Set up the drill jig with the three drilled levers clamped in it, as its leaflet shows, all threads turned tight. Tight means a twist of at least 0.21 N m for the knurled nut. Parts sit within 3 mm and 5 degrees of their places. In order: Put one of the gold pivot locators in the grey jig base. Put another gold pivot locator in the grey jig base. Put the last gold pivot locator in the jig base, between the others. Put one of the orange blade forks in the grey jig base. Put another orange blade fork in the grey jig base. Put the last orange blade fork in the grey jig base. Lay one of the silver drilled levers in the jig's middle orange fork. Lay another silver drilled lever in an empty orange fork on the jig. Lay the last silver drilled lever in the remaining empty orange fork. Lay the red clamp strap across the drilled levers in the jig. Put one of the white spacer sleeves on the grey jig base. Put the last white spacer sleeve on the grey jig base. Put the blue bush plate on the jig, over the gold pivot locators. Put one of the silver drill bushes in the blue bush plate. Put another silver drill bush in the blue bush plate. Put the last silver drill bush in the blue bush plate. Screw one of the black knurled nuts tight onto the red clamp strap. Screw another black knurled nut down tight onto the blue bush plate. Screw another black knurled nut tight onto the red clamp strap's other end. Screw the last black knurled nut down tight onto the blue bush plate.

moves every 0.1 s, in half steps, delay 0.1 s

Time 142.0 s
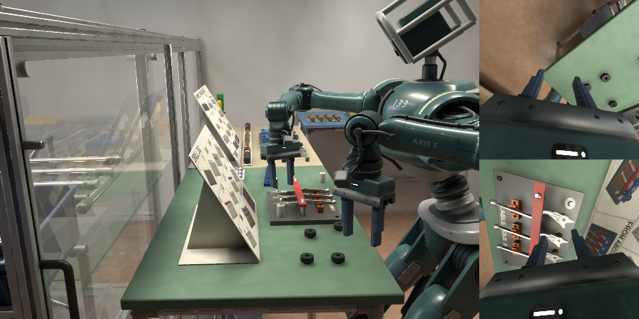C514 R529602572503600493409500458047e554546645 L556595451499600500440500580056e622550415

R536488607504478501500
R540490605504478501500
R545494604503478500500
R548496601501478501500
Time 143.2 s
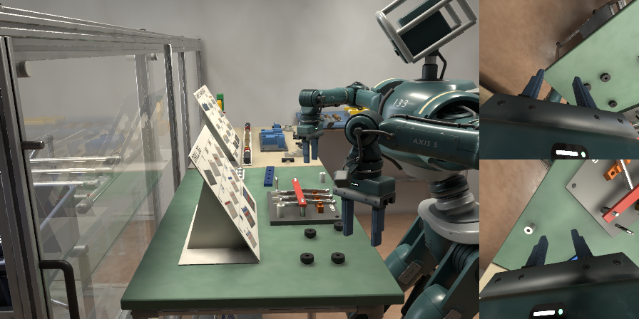C514 R562601633502600498441499419047e616551684 L556595451499600500440500580056e622549415

R544522555501478501500
R535524542501476501500
R524526527503478503500
R514526514503484500500
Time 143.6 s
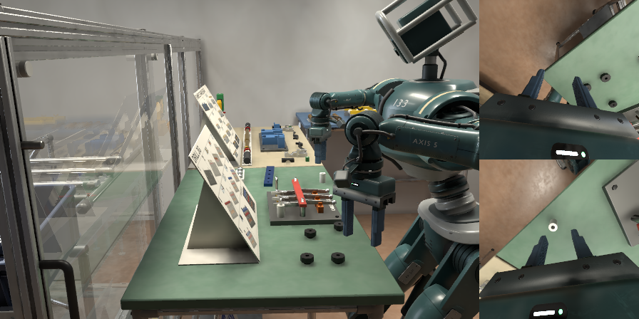C514 R572606645501600499455499411047e636553683 L556595451499600500440500580056e622549415

R506520506500490500500
R500512503500496500500
R500506500
hold
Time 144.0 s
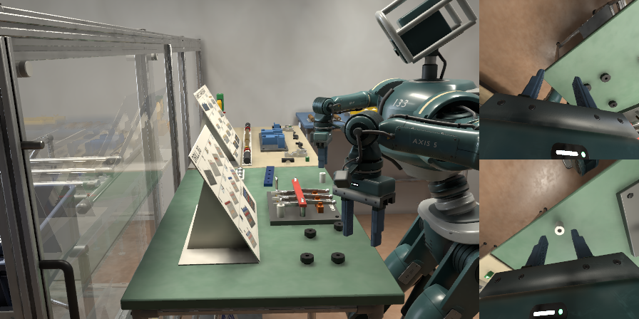C514 R573610647500600499463499407047e639552683 L556595451499600500440500580056e622549415

hold
hold
R500510500
R499520499
R500534497
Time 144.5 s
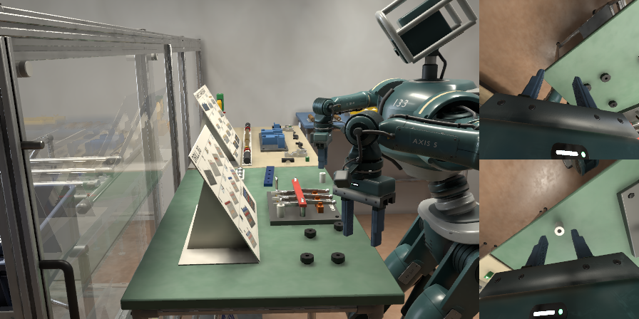C514 R573611647500600500463500407047e639552683 L556595451499600500440500580056e622549415

R500542497
R501540499
R500530500e497506500 Le499500499
R500518500
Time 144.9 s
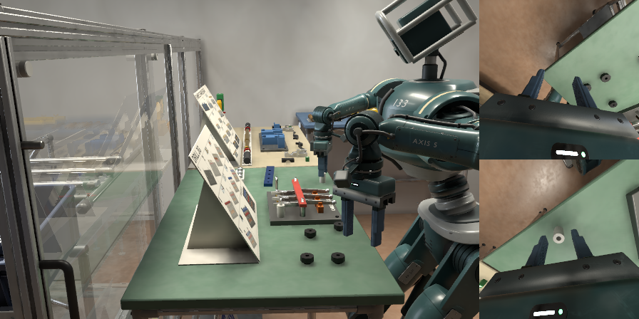C514 R574619646500600500462500407047e638552683 L556595451499600500440500580056e622549415

R500508500
R500504500
hold
hold
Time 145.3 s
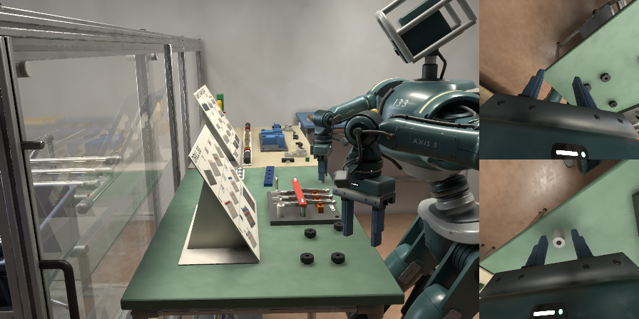C514 R574621646500600500462500407047e638553683 L556595451499600500440500580056e622549415

hold
R500500500500500500460
R500500500500500500460
R500500500500500500460
hold
R500500500500500500460
R500500500500500500464
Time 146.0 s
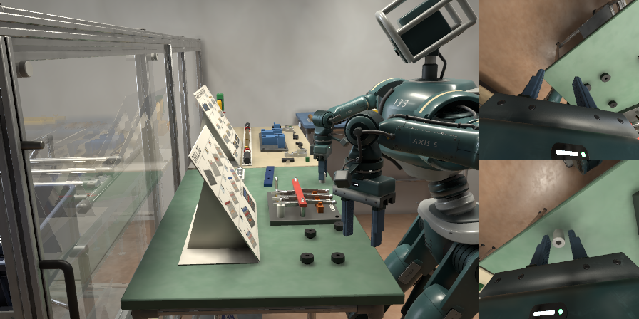C514 R573621646500600500462500407031e637553683 L556595451499600500440500580056e622549415

hold
hold
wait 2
R500494500
R500484500500498500500
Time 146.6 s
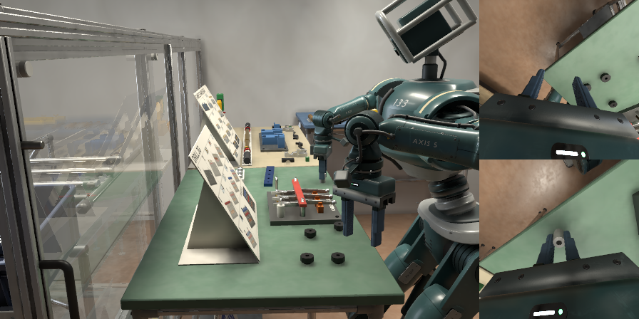C514 R573621646500600500462500407020e637553683 L556595451499600500440500580056e622549415

R494470494500496500500
R486456486
R471448473500498500500
R451444458500498500500
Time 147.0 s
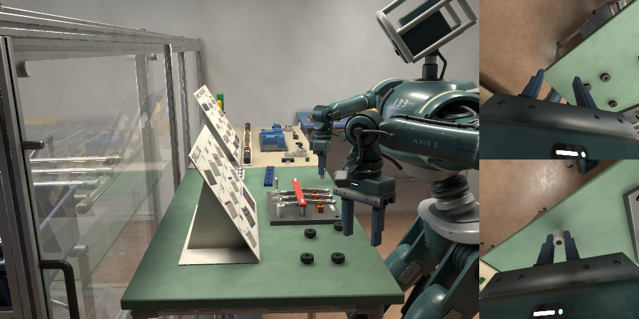C514 R572615645500600500464500407020e636553683 L556595451499600500440500580056e622549415

R435446444500496500500
R425452433500496500500
R421460429
R418466426500498500500
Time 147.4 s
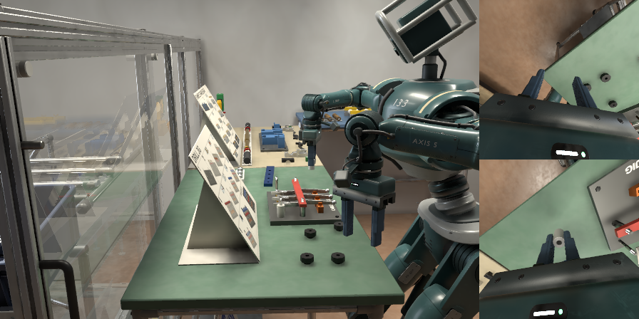C514 R560604634500600500466500406020e615551684 L556595451499600500440500580056e622549415

R417472425500496500500e378474465
R417478425
R422484431499496501500
R433490439
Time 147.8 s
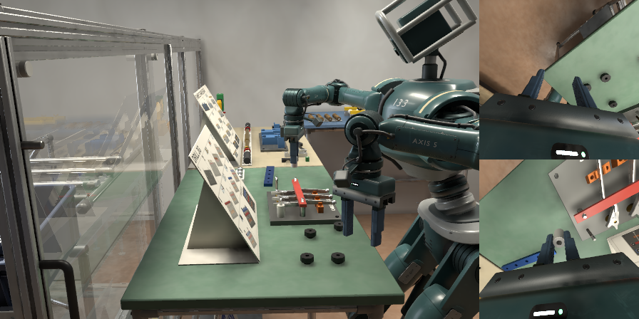C514 R542598619501600501468501405020e588546677 L556595451499600500440500580056e622549415

R444498451499498501500
R454504461499498501500
R468512473499496501500
R485520487
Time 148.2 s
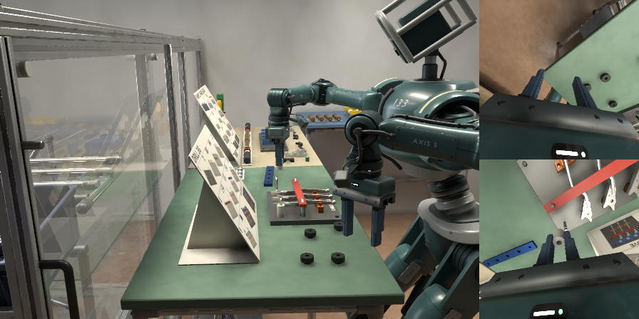C514 R530597608501600500470500405020e574545668 L556595451499600500440500580056e622549415

R496520496
R500512500
R500506500
hold
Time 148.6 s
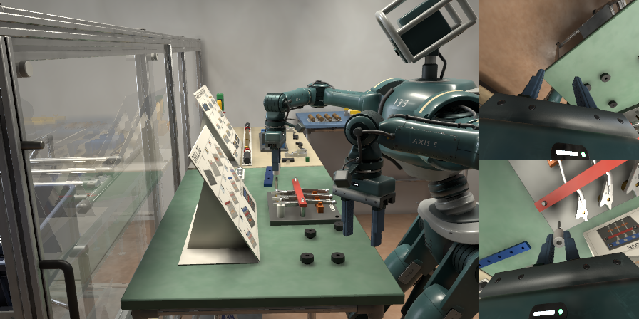C514 R528600606500600500471500404020e572546666 L556595451499600500440500580056e622549415

hold
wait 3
R500502500501500499500
R501504499
R501508499501500499500
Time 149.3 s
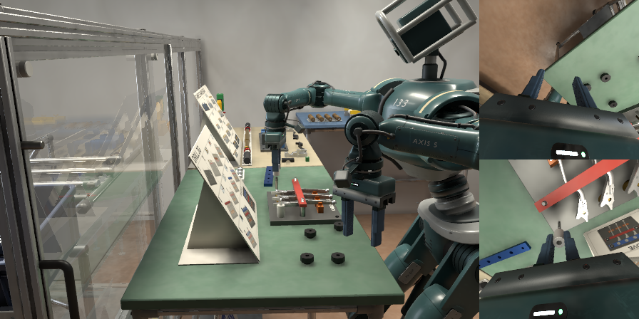C514 R528601606501600500471501404020e572547666 L556595451499600500440500580056e622549415

R501508499
R499510499
R500510497503500500500
R500510497504500499500
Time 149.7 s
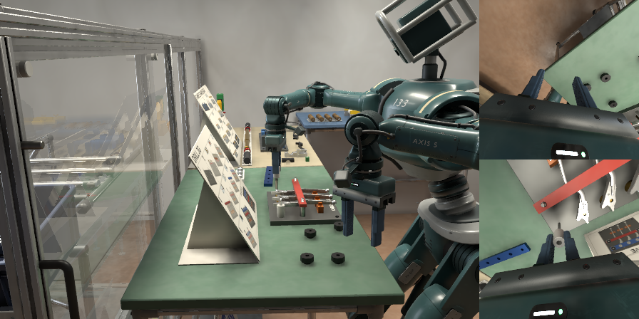C514 R528603606501600501471501404020e571547666 L556595451499600500440500580056e622549415

R500508497507500499500
R500510497
R500510497
R500512497
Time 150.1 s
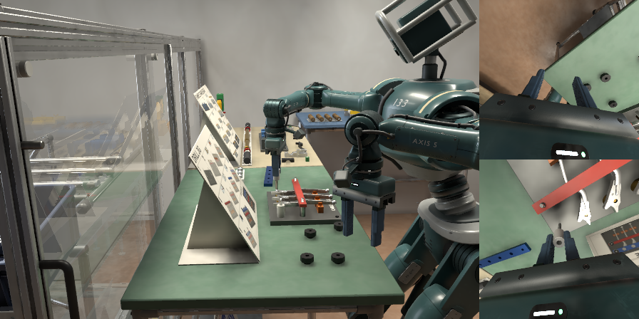C514 R528605606501600505471506404020e570548664 L556595451499600500440500580056e622549415

R500512497497500500500
R500512500494500500500
R500510500493498501500
R501510501494500503500
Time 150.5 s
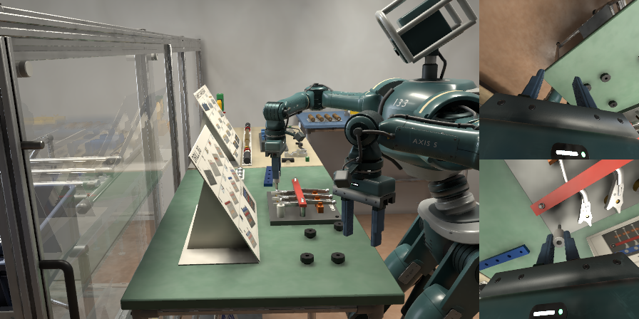C514 R528607606502600503471503404020e570549665 L556595451499600500440500580056e622549415

R501510501
R500510500
R500510500
R500512500
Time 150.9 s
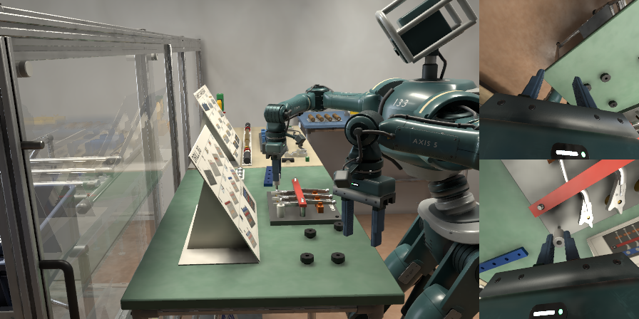C514 R528609606500600501471501404020e571550666 L556595451499600500440500580056e622549415

R500512500
R500510500
R500510500
R500510500
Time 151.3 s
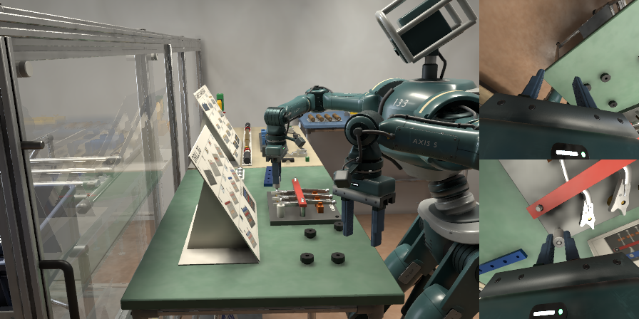C514 R528612606501600501471501404020e571551666 L556595451499600500440500580056e622549415

R500510500
R500510500
R500512500
R500512500
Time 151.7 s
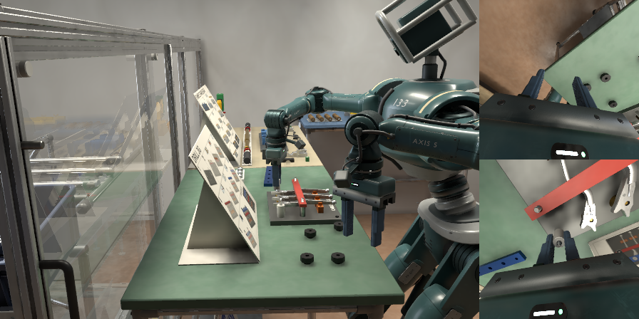C514 R528614606500600501471501404020e571552666 L556595451499600500440500580056e622549415

R500510500
R500510500
R500510500
R500510500
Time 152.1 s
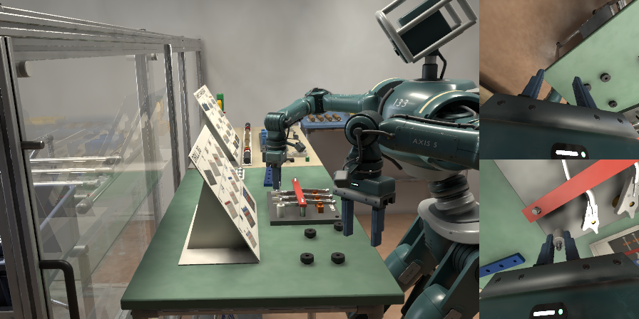C514 R528616606500600501471501404020e571553666 L556595451499600500440500580056e622549415

R500508500
hold
hold
R500502500499500499537
hold
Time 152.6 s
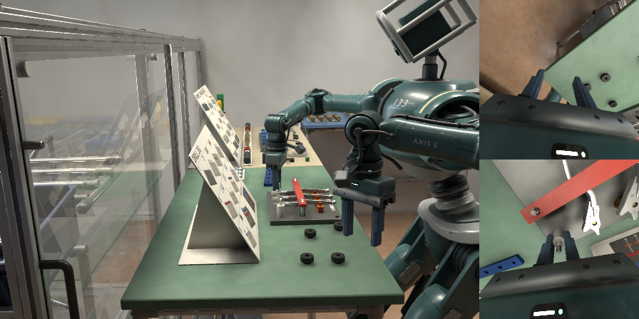C514 R528617606500600501471501404020e571553666 L556595451499600500440500580056e622549415

hold
hold
hold
hold
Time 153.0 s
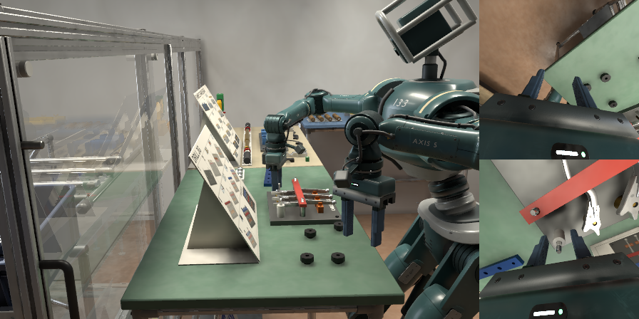C514 R528618606501600501471501404048e571553666 L556595451499600500440500580056e622549415

hold
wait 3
R500498500
R500496500
R500492500e499486501
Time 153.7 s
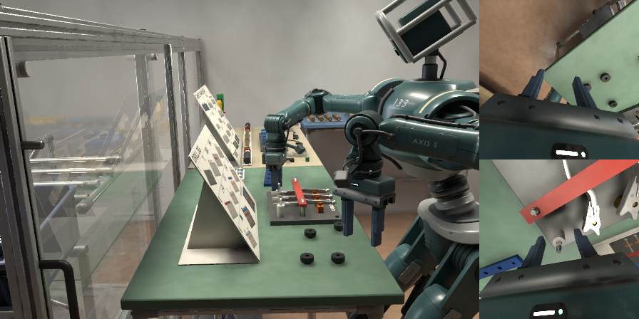C514 R528617606501600501471501404057e571553666 L556595451499600500440500580056e622549415

R500484500e500484500
R499472501500504500500
R500456506500514500500
R500444520500526500500
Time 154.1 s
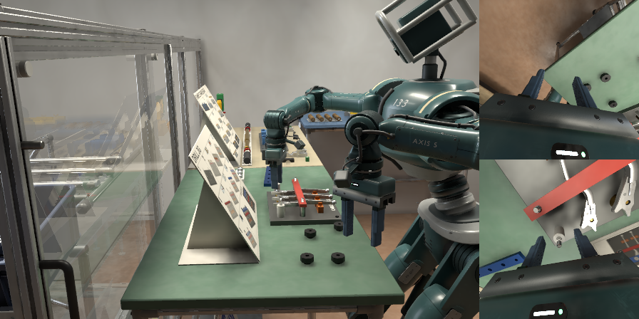C514 R528613606501600501469501405057e571551666 L556595451499600500440500580056e622549415

R498438541500538500500
R497442566500546500500
R496450585500548500500
R495464599500550500500
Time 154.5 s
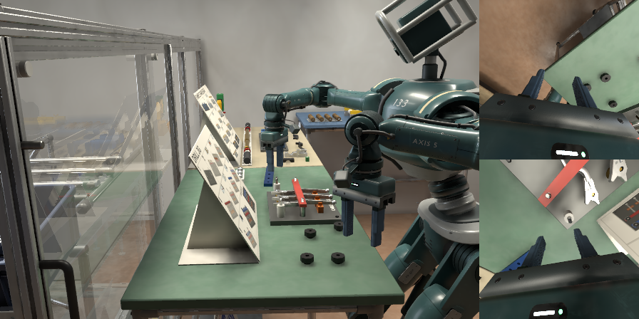C514 R527601617501600500443501418057e577547670 L556595451499600500440500580056e622549415

R494478603500550500500
R495490605500548500500
R495500605500548500500
R495512605500548500500
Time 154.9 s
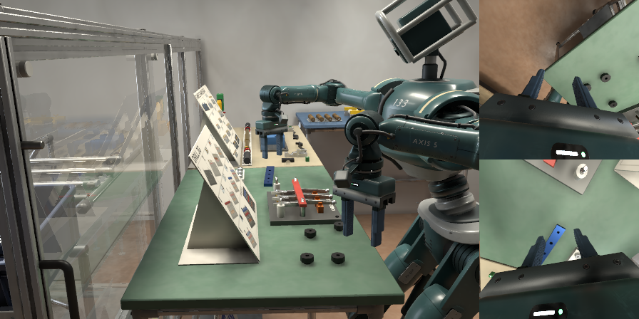C514 R526596638501600499418500443057e588547677 L556595451499600500440500580056e622549415

R494524600501548501500
R494534589501548501500
R496540571500548500500e520504506
R498544552500548500500
